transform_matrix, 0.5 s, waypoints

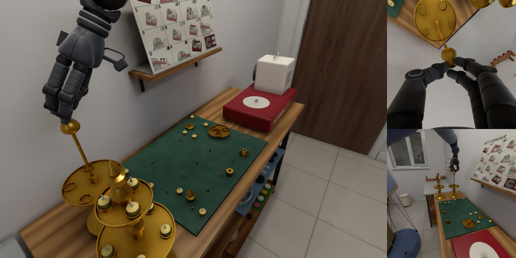R 880 15 1162, 21 55 -81, -64 70 32, 0, tips 0 -15 177, 15 15 178, -15 -1 174. Base. Camera 421 186 1373, 47 -67 -57, -84 -55 -5
matrix: -0.744 -0.635 0.206 0.880 -0.447 0.703 0.553 0.015 -0.496 0.319 -0.807 1.162; gripper: 0.000; thumb: 0.000 -0.015 0.177; index: 0.015 0.015 0.178; middle: -0.015 -0.001 0.174
base: 0.000 0.000 0.000

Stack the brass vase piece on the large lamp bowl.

matrix: -0.744 -0.635 0.206 0.880 -0.447 0.703 0.553 0.015 -0.496 0.320 -0.807 1.082; thumb: 0.000 -0.003 0.172; index: 0.015 -0.004 0.170; middle: -0.015 -0.001 0.173
